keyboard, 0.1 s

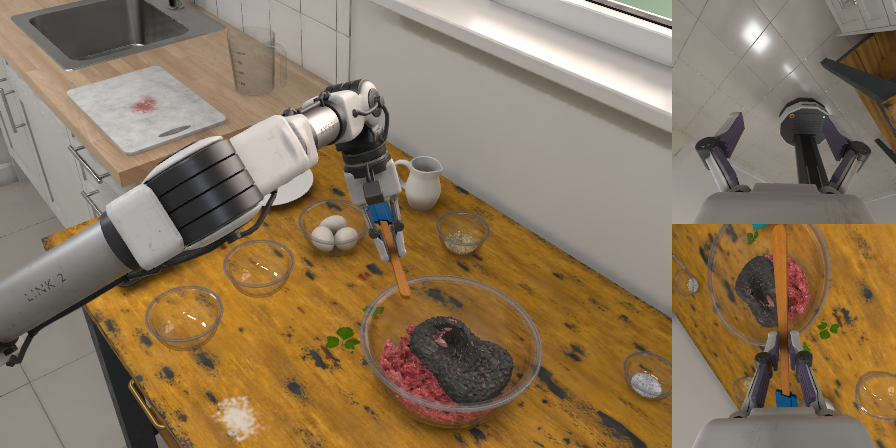R 84 643 764, 28 91 -29, -96 26 -12, 12. L -876 688 1142, 0 100 0, 99 0 -12, 96. Camera 855, 0 62 79, 100 0 0

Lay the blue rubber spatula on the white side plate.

R> a8 f2 w21 i1 q4 l1 x11
